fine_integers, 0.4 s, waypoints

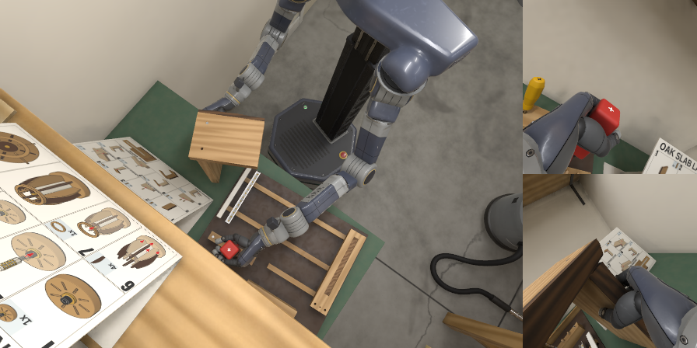R 553 -25 1067, 61 72 -32, 77 -64 1, 22, tips 16 25 125, 21 62 125, 4 62 125, -12 61 122, -28 59 109. L 724 283 1095, 68 -69 -24, -72 -69 -3, 8, tips 19 -29 122, 20 -59 123, 4 -46 122, -13 -52 121, -27 -70 109. Base. Camera 632 376 2103, -14 -20 -97, -82 57 0
55280,-2543,106671,-20066,-9448,-14503,2195,1580,2482,12475,2112,6165,12539,410,6188,12522,-1247,6138,12230,-2772,5933,10925,72409,28330,109542,19871,-8745,15754,848,1949,-2907,12157,2013,-5871,12304,446,-4639,12159,-1257,-5244,12051,-2714,-6951,10875,0,0,0

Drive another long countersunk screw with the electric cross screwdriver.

55292,-2525,106639,-20053,-9350,-14445,667,2294,6482,10772,2013,4296,11829,407,5391,12174,-1213,5738,12111,-2763,5577,10838,72345,28290,110995,19891,-8772,15738,0,2194,-5271,11380,1992,-4778,11986,464,-4594,12148,-1224,-5185,12055,-2606,-6901,10866,16,6,-2
